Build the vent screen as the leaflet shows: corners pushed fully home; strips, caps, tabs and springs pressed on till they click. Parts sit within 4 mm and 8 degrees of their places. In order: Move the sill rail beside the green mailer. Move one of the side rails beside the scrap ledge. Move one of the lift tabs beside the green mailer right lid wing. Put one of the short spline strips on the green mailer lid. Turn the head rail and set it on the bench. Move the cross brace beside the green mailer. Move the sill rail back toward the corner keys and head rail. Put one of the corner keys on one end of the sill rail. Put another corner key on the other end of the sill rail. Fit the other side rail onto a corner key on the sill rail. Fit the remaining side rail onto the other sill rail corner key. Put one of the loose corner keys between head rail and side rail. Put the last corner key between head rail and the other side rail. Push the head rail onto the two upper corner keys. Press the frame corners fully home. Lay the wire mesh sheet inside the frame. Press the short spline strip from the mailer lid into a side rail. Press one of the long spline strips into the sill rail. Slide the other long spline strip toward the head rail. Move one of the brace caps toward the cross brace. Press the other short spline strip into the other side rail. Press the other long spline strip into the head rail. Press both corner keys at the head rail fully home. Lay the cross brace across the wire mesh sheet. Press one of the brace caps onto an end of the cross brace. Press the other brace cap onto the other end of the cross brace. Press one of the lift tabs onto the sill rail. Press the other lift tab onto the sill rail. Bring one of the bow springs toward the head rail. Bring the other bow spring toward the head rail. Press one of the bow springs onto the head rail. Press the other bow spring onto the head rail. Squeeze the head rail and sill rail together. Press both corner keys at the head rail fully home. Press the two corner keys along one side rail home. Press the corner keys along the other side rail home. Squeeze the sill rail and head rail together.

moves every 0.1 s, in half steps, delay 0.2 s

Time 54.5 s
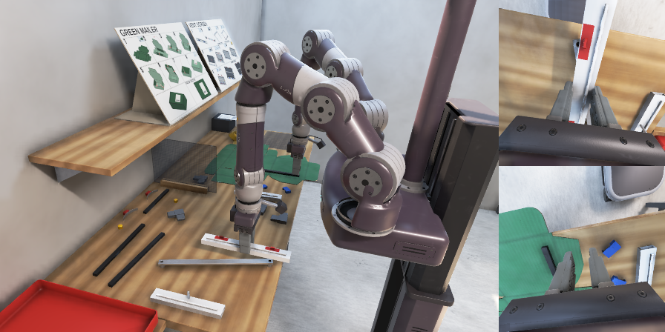C525 R555653556500600500474500404040e559526547 L504652437500600500472500404031e510526431

R458500385500490500500 L439496408496490502500
R455498375500490500500 L440494396497490500500
R455498372499492502500 L447494394498488499500
R455498372499492502500e423504389 L458494399500490500500e481498449
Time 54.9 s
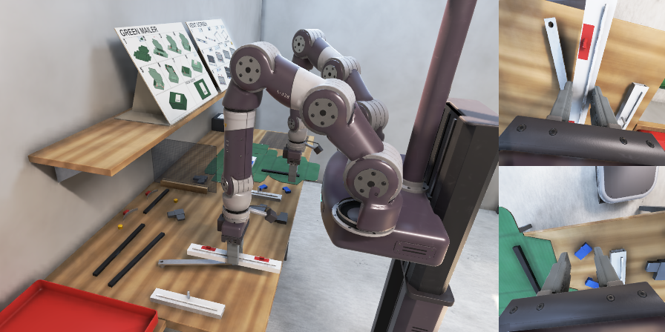C525 R548653536501600500479500402040e544525535 L493652421500600499478498403031e502526416

R455500372499490502500e438504372 L469494410501490498500e487500420
R454500374499490502500 L479492427503492500500
R455498372498490503500 L485492447504494501500
R454500374496490502500 L493496472
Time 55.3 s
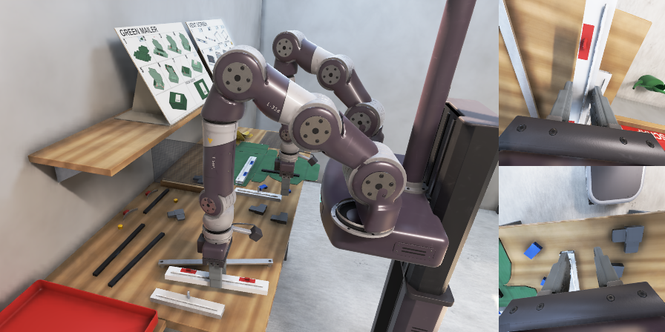C525 R538653511501600501485501401040e530526509 L485651401501600499485499401031e498526399

R454500377496490502500 L497498490
R454500377497490500500
R455498375497490500500
R454498374497490500500
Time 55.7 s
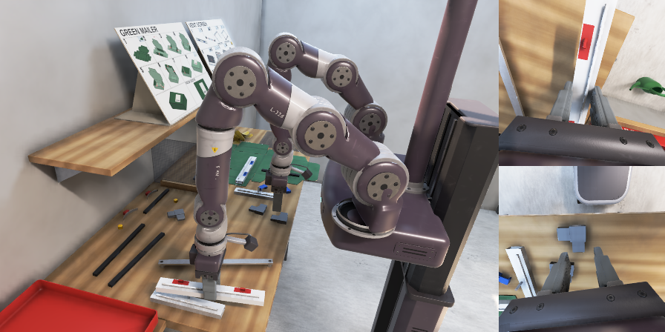C525 R529653485500600502492502400040e527526481 L484651396500600501487501401031e498526396

R454498374497492500500e523508415 Le498500499
R453498376497492500500e524512423
R449494378499490502500
R459498387499490502500 L503496502
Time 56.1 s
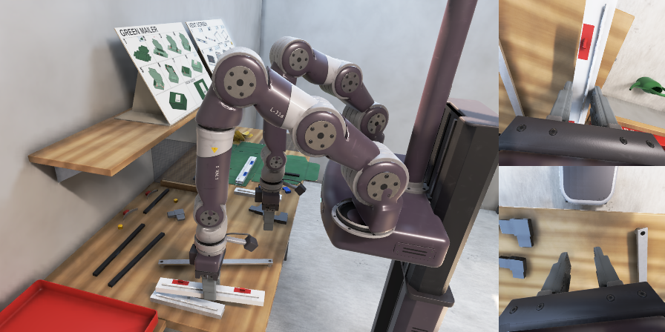C525 R519653460501600500498500400040e530527462 L484651395500600501486501401031e498526396

R465504402497492500500
R477516433
R486524462497498500500
R493518485
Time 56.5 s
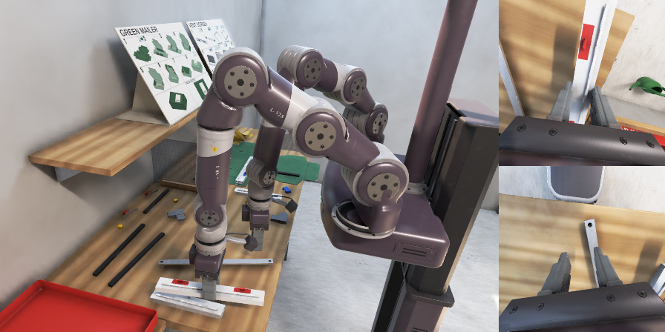C525 R511654438500600501505501400040e532532451 L484651396500600501486501401031e498526396

hold
hold
hold
R503500500
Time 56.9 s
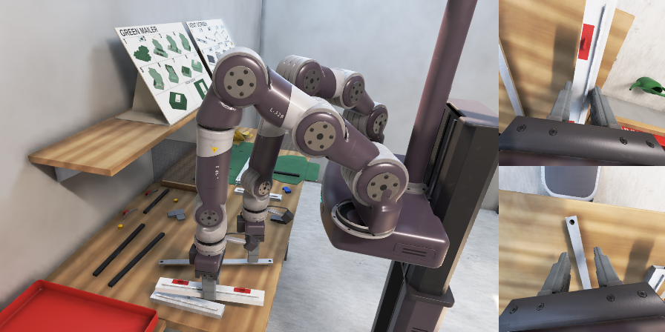C525 R509657435500600500505500400040e531535450 L484651396500600501486501401031e498526396

hold
R502498501 L502498504
L504498505
hold
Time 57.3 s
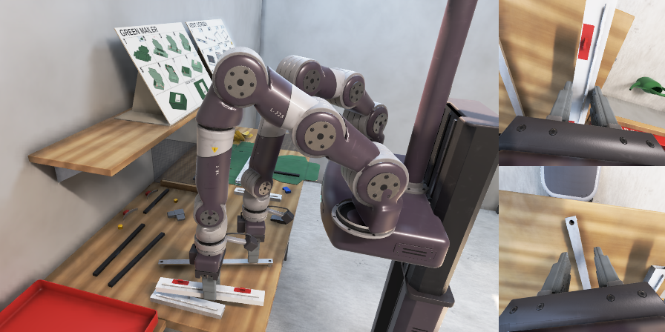C525 R509657435500600500505500400040e531535449 L484651396500600501486501401031e498526396

hold
hold
R498520503
R495540506
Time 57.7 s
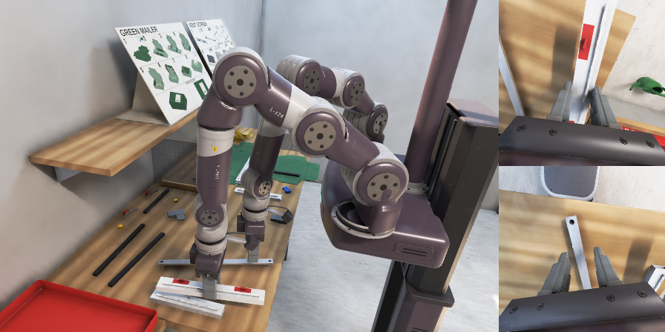C525 R509657435500600500505500400040e531535450 L484651396500600501486501401031e498526396

R495548506500498500500
R495540506
R499528504
R503516502
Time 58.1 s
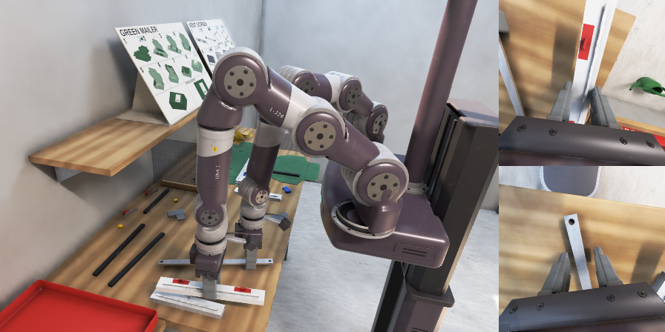C525 R508666436501600500506500400040e528543449 L484651396500600501486501401031e498526396

hold
R502500501
hold
hold
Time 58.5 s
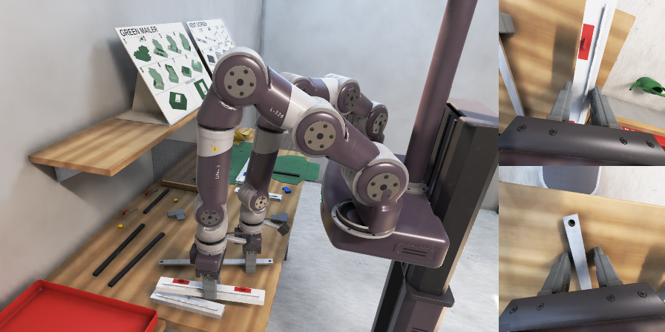C525 R508668436500600500506500400040e527545448 L484651396500600501486501401031e498526396

R502490501
R502484501500500500460
R502484501
hold
hold
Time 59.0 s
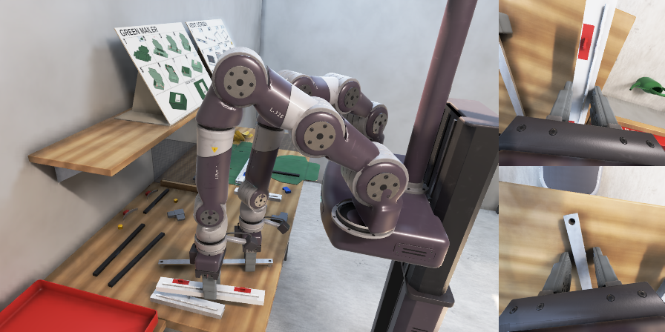C525 R508666436500600500506500400017e528543449 L484651396500600501486501401031e498526396

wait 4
R502498504
hold
hold
hold
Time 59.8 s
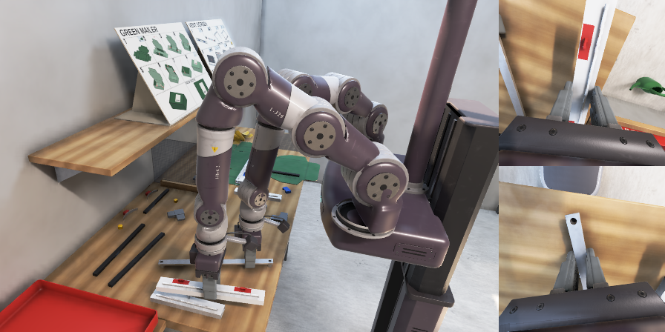C525 R508666436501600500506500400017e528543449 L484651396500600501486501401031e498526396

R503468500
R504436501
R504402501
R505386506 L502494504500498500500
